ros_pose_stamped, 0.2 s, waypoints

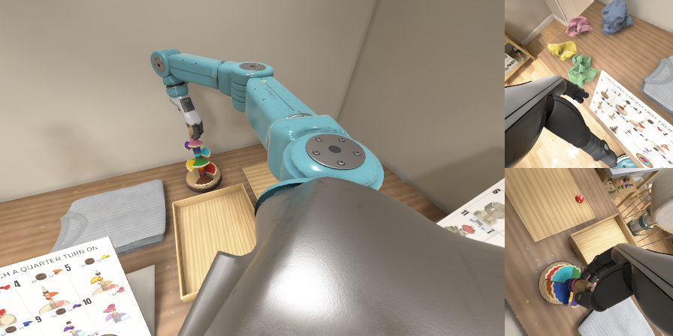R 479 -563 261, 36 -22 -91, -77 48 -42, 23, tips 15 28 124, 24 65 125, 6 68 125. L 586 131 405, -31 -40 -86, -79 -40 47, 96, tips 15 12 123, 21 -106 124, 4 -106 125. Base. Head -71 43. Camera 81 -78 631, 24 -69 -69, -94 -33 0
right_pose: {position: {x: 0.4791, y: -0.5631, z: 0.2607}, orientation: {x: -0.475, y: 0.853, z: -0.189, w: 0.104}}
right_gripper: {position: 0.0228}
right_thumb: {thumb_x: 0.0150, thumb_y: 0.0284, thumb_z: 0.1243}
right_index: {index_x: 0.0237, index_y: 0.0648, index_z: 0.1251}
right_middle: {middle_x: 0.0062, middle_y: 0.0676, middle_z: 0.1254}
left_pose: {position: {x: 0.5861, y: 0.1310, z: 0.4051}, orientation: {x: 0.836, y: -0.483, z: -0.035, w: 0.258}}
left_gripper: {position: 0.0960}
left_thumb: {thumb_x: 0.0152, thumb_y: 0.0120, thumb_z: 0.1231}
left_index: {index_x: 0.0212, index_y: -0.1057, index_z: 0.1242}
left_middle: {middle_x: 0.0041, middle_y: -0.1062, middle_z: 0.1253}
base: {forward: 0.0000, left: 0.0000, turn_left: 0.000}
head: {pan: -1.234, tilt: 0.756}

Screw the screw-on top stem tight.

right_pose: {position: {x: 0.4796, y: -0.5622, z: 0.2577}, orientation: {x: -0.351, y: 0.911, z: -0.202, w: 0.077}}
right_gripper: {position: 0.0071}
right_thumb: {thumb_x: 0.0160, thumb_y: 0.0408, thumb_z: 0.1204}
right_index: {index_x: 0.0229, index_y: 0.0604, index_z: 0.1234}
right_middle: {middle_x: 0.0062, middle_y: 0.0594, middle_z: 0.1226}
left_pose: {position: {x: 0.5860, y: 0.1310, z: 0.4052}, orientation: {x: 0.836, y: -0.483, z: -0.035, w: 0.258}}
head: {pan: -1.232, tilt: 0.756}
